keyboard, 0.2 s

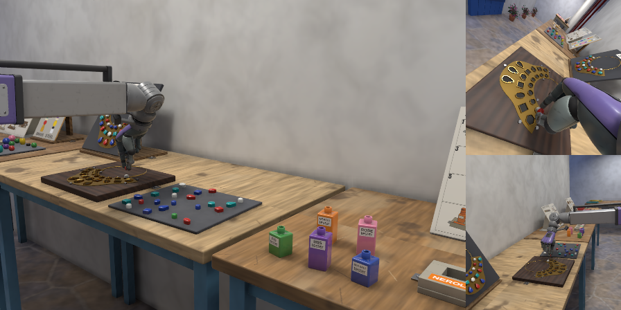R -306 294 1237, 1 100 -1, -65 1 76, 0, tips 15 40 122, 15 65 123, 6 35 83, -9 30 74, -18 32 66. Base. Camera 363, 0 21 98, 100 0 0

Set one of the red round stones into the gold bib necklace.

> a21 f7 w9 q2
